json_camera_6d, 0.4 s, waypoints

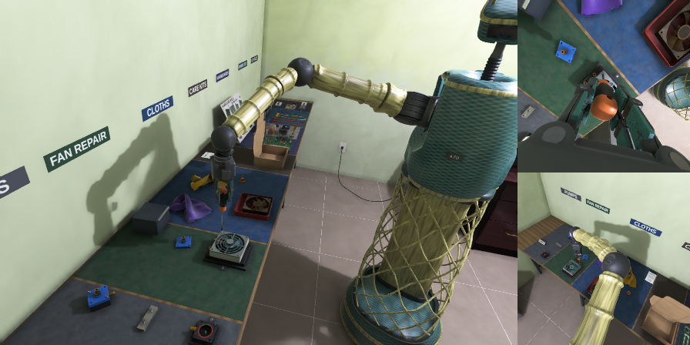R -135 86 1120, -6 88 47, 95 -9 29, 31. Base. Camera 858, 6 -87 -48
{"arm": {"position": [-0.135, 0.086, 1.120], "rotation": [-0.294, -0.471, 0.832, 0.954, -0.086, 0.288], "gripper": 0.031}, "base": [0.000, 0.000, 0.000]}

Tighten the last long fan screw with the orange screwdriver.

{"arm": {"position": [-0.135, 0.088, 1.126], "rotation": [-0.729, -0.364, 0.579, 0.682, -0.313, 0.661], "gripper": 0.000}, "base": [0.000, 0.000, 0.000]}
